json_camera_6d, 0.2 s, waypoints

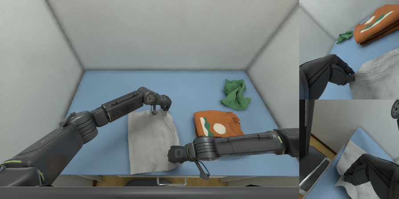R 115 278 597, 11 58 81, -99 -1 14, 0, tips 10 32 105, 16 41 105, 3 38 105, -11 38 102, -24 40 92. L 92 54 756, 11 57 81, -91 39 -16, 0, tips 13 -33 105, 19 -44 106, 3 -44 106, -11 -38 102, -23 -40 92. Base. Head 0 54. Camera 1499, 0 -58 -82
{"right": {"position": [0.115, 0.278, 0.597], "rotation": [-0.088, 0.817, -0.570, -0.990, -0.010, 0.138], "gripper": 0.000, "thumb": [0.010, 0.032, 0.105], "index": [0.016, 0.041, 0.105], "middle": [0.003, 0.038, 0.105], "ring": [-0.011, 0.038, 0.102], "little": [-0.024, 0.040, 0.092]}, "left": {"position": [0.092, 0.054, 0.756], "rotation": [0.408, 0.719, -0.563, -0.906, 0.393, -0.156], "gripper": 0.000, "thumb": [0.013, -0.033, 0.105], "index": [0.019, -0.044, 0.106], "middle": [0.003, -0.044, 0.106], "ring": [-0.011, -0.038, 0.102], "little": [-0.023, -0.040, 0.092]}, "base": [0.000, 0.000, 0.000], "head": [0.000, 0.951]}

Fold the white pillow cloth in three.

{"right": {"position": [0.108, 0.275, 0.590], "rotation": [-0.088, 0.817, -0.569, -0.987, 0.007, 0.162], "gripper": 0.000, "thumb": [0.014, 0.049, 0.099], "index": [0.016, 0.033, 0.101], "middle": [0.004, 0.036, 0.103], "ring": [-0.011, 0.038, 0.102], "little": [-0.024, 0.040, 0.092]}, "left": {"position": [0.085, 0.049, 0.750], "rotation": [0.407, 0.711, -0.573, -0.903, 0.408, -0.134], "gripper": 0.000, "thumb": [0.014, -0.049, 0.098], "index": [0.017, -0.033, 0.102], "middle": [0.003, -0.040, 0.104], "ring": [-0.011, -0.038, 0.102], "little": [-0.023, -0.040, 0.092]}, "base": [0.000, 0.000, 0.000], "head": [0.000, 0.951]}
